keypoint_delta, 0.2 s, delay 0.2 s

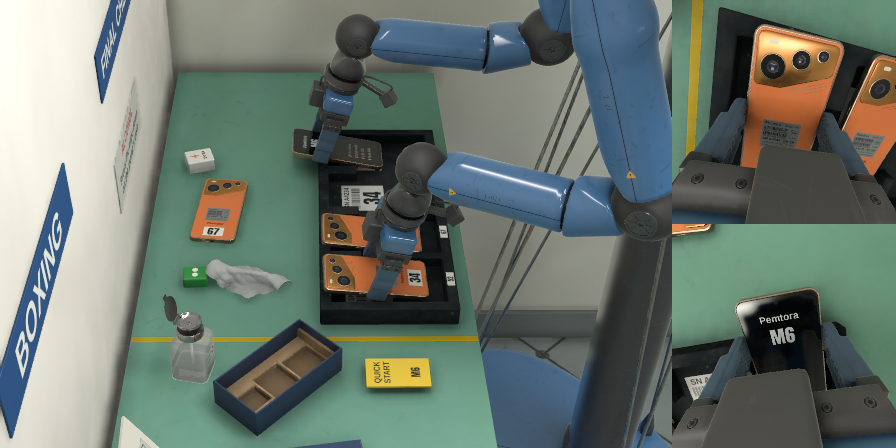R -10 1112 1564, -27 96 -1, -2 1 100, 78. L 79 1120 1225, -26 96 7, -6 -9 99, 78. Base. Camera 1965, 1 64 77, 100 -2 0

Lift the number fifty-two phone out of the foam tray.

R500487500500500510501500490 L501487500500501490499499510 B500500500
